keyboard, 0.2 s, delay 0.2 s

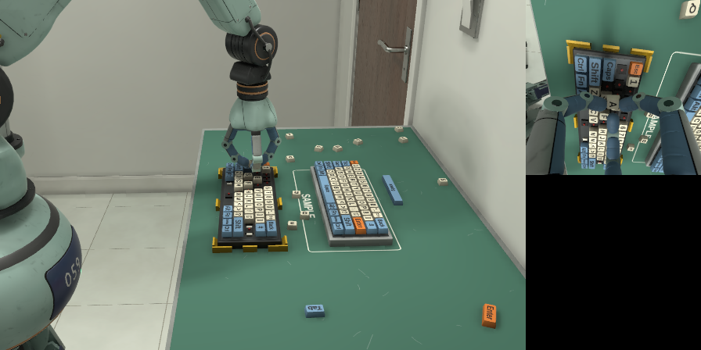R -20 483 1041, 1 100 0, 93 -1 -36, 18, tips 0 -19 133, 15 9 133, -13 7 132. Base. Camera 540, 0 43 90, 100 0 0

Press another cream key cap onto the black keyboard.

> a1 x3
